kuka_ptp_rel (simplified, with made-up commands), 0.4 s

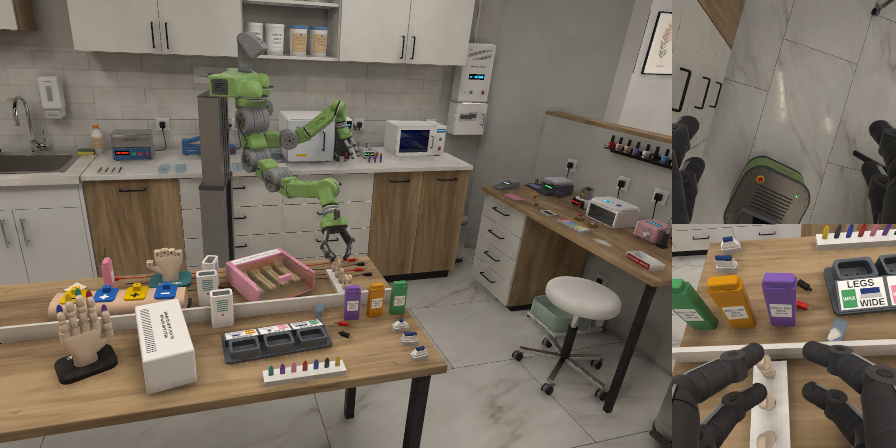R joints 52 9 54 42 2 -75 140, 430 -761 156, 17 -68 -71, -98 -20 -3, 29, tips 18 -22 146, 18 23 147, -18 23 147, -18 -22 147. L joints 11 -11 89 50 122 148 -133, 543 281 261, 27 2 -96, 45 -89 10, 126, tips 18 74 147, 18 -74 147, -18 -74 147, -18 74 147. Torso joints 741. Base. Camera 301 -2139 836, 7 92 -38, 100 -6 5

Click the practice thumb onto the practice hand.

R: PTP_REL {A1 0.20, A2 0.31, A3 -0.12, A4 -0.34, A5 -0.67, A6 -0.93, A7 0.33}
R: GRIP(29.2)
L: PTP_REL {A1 -0.01, A2 -0.05, A3 0.05, A4 0.02, A5 -0.03, A6 0.02, A7 -0.01}
